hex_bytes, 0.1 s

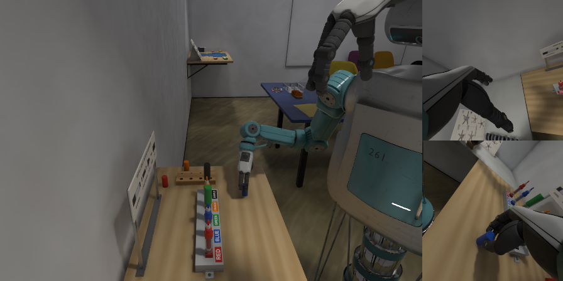R 132 615 878, 0 100 0, -33 0 -94, 18, tips 15 30 124, 24 64 125, 6 63 126. L 189 82 382, 0 100 0, 85 0 53, 96, tips 15 12 123, 21 -106 124, 4 -106 125. Base. Camera 1465, 0 43 90, 100 1 0

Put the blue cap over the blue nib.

7E687E75E800800800F88800800800800800800800800800800800800800800800000800800800800800800800800800800800800
